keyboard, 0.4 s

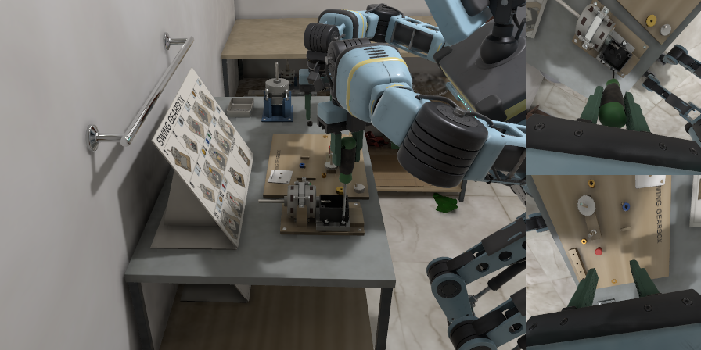R 134 595 1320, 0 100 0, -100 0 7, 52. L 152 528 954, 1 100 -1, 94 -1 33, 33. Base. Camera 721, -2 51 86, 100 3 0

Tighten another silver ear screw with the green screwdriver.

L> f1 w1 q48 x33
